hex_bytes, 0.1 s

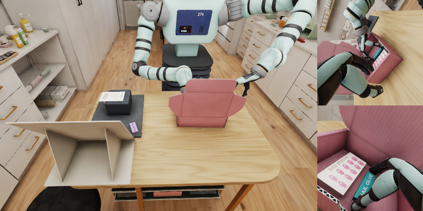R 183 546 592, 31 95 -3, -2 -2 -100, 78, tips 13 -6 105, 18 84 106, 3 85 105. L 362 447 606, -5 97 -24, 100 7 6, 38, tips 13 -14 104, 18 -64 105, 3 -65 105. Base. Camera 565, 0 64 77, 100 0 0

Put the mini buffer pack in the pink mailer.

8377FA735800800800096800800800800800800800800800800800800800800800884800800800800800800800800800800800800
